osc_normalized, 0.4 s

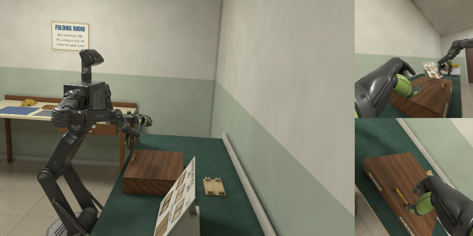R 397 -238 192, 1 0 -100, 86 50 1, 21, tips 15 22 125, 16 72 125, 7 44 74, -10 40 66, -21 39 60. L 384 81 229, 12 -89 -44, -62 27 -73, 21, tips 15 -22 124, 15 -72 125, 6 -44 75, -10 -40 66, -21 -39 59. Base. Camera 826 -1886 777, -10 97 -23, 99 12 6

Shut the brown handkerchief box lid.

[-0.073, -0.231, 0.307, 0.000, 0.000, 0.000, 0.58, 0.000, 0.000, 0.000, 0.000, 0.000, 0.000, 0.000, 0.000, 0.000, 0.000, 0.000, 0.000, 0.000, 0.000, 0.000, -0.003, -0.001, 0.001, 0.000, 0.000, 0.000, 0.56, 0.000, 0.000, 0.000, 0.000, 0.000, 0.000, 0.000, 0.000, 0.000, 0.000, 0.000, 0.000, 0.000, 0.000, 0.000, 0.000, 0.000, 0.000]
